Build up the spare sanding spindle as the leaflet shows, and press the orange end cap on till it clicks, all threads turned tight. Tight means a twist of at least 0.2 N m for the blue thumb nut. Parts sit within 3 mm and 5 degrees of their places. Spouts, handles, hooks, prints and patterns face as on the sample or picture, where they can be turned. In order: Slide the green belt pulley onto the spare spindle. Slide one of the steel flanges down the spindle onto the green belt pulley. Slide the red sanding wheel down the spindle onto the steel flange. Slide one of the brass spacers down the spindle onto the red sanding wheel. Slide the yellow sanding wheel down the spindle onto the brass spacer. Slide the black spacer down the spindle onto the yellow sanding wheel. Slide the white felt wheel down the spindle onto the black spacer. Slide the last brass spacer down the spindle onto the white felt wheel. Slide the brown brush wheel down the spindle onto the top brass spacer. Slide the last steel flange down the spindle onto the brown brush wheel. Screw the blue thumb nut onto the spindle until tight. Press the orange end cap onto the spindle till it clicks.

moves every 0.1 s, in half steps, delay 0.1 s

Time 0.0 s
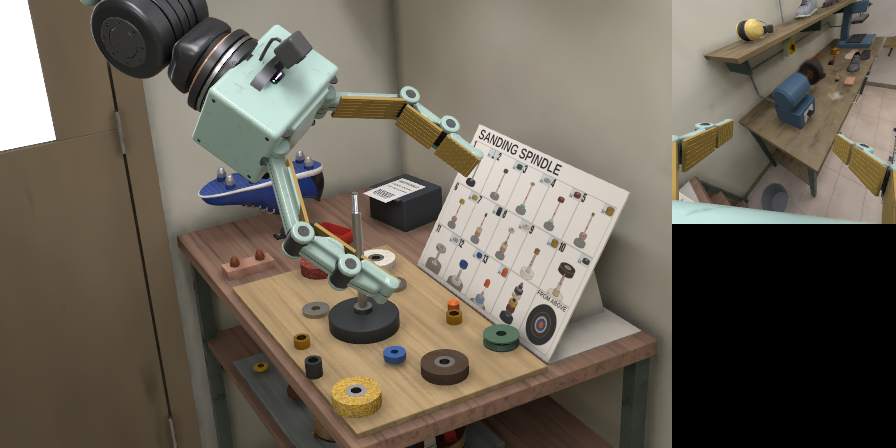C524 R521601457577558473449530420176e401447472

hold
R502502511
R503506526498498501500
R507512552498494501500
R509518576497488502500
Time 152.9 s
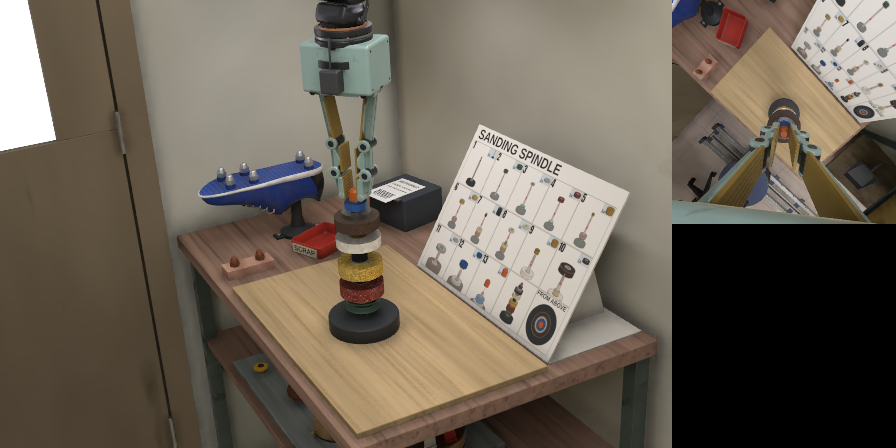C524 R502651614500600500589500454019e436493549

hold
hold
hold
R500494500
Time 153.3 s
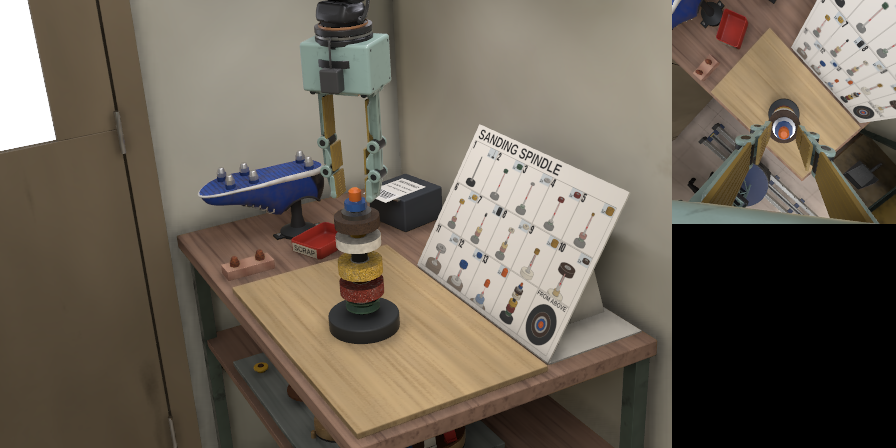C524 R502651614500600500589500454050e436493549

R500480500
R496460498500500500506
R493440492
R484432484500500500512
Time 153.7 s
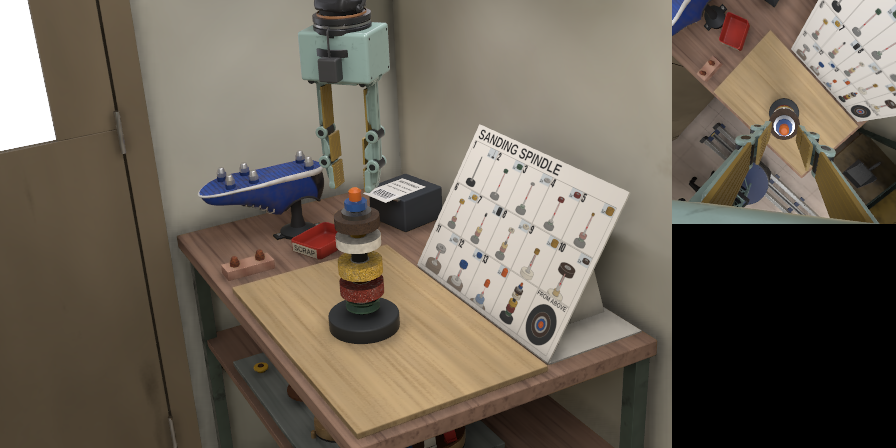C524 R501645614500600500589500454051e434491548

R469434470
R458444459500500500506
R454454457
R462468462
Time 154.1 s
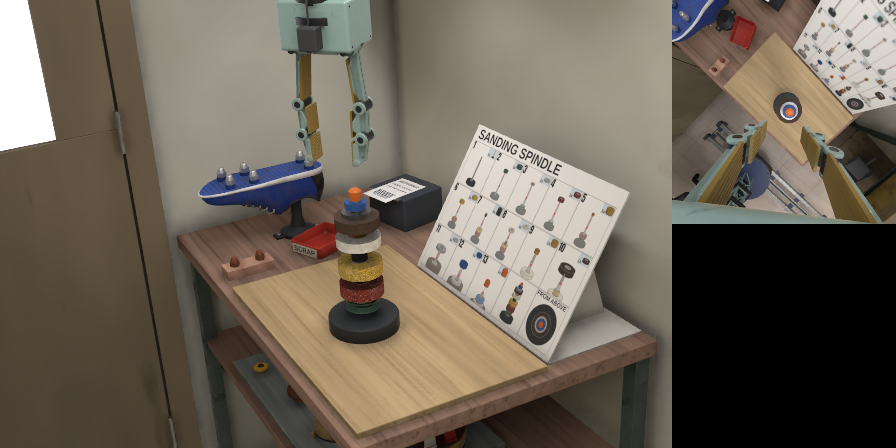C524 R494631607501600501589499454068e426479540

R473480474
R485490486
hold
R500500500498500504503
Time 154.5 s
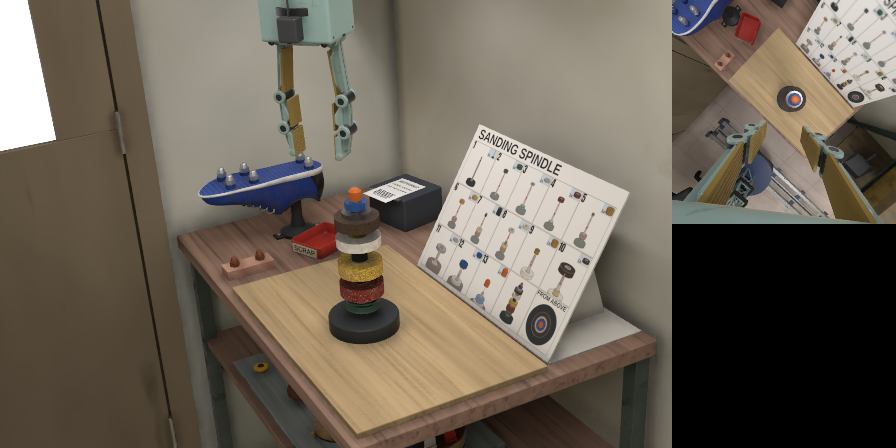C524 R489627602501600501589500454068e420473534

hold
R500500500498500501500
R499500498
hold
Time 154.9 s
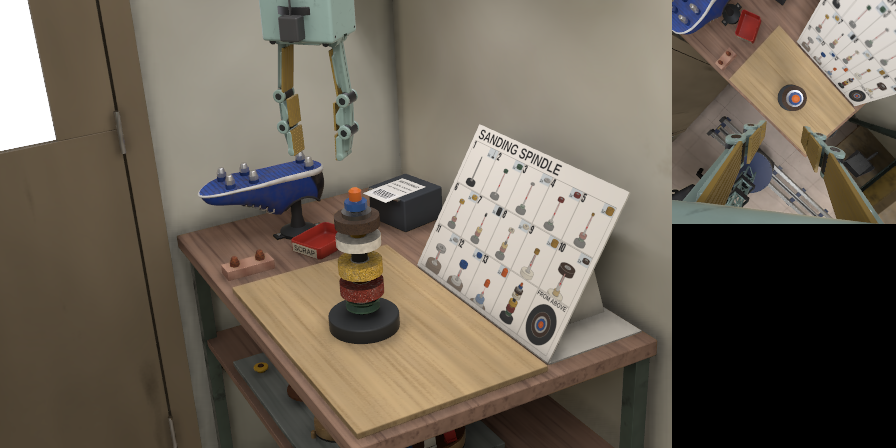C524 R489627602500600500589500454071e421473535

hold
hold
hold
hold
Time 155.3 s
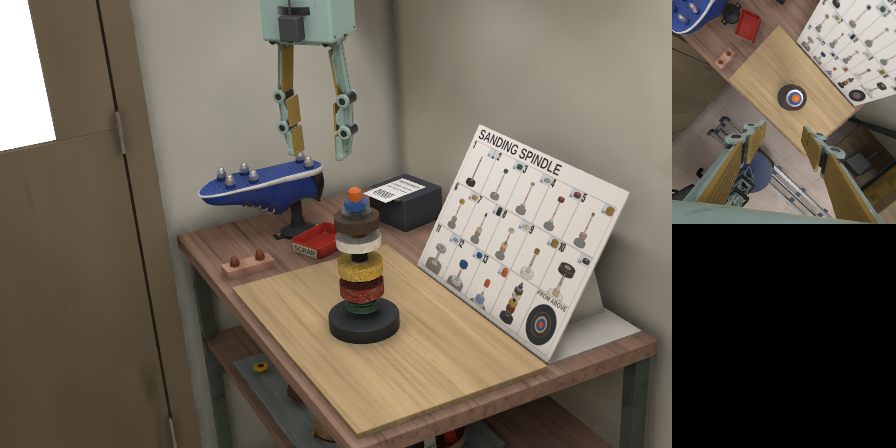C524 R489627602500600500589500454071e421473535

hold
hold
hold
hold
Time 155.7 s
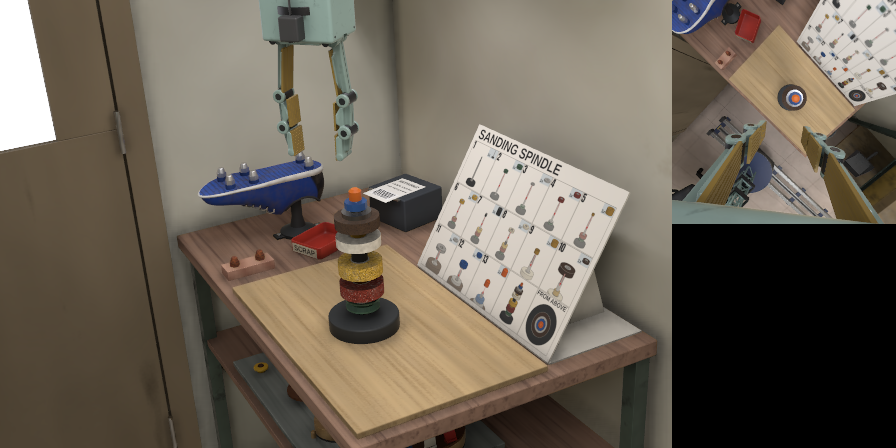C524 R489627602500600500589500454071e421473535

done
